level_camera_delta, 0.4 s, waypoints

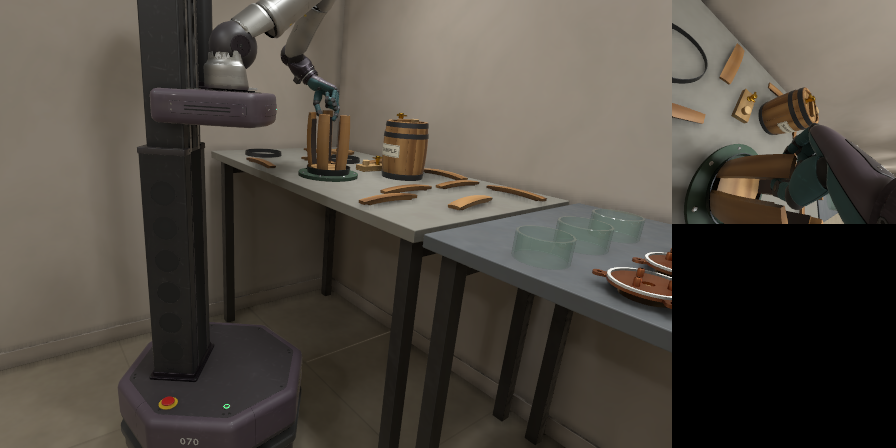R -20 86 1495, 11 92 -38, 98 -4 20, 15, tips 15 25 124, 15 65 125, 7 45 63, -10 43 56, -22 41 51. Base. Camera 1073, 2 29 96, 100 -6 0

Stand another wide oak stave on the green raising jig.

R500509504497500500485t502519495i503481494m500500500r500500500l500500500
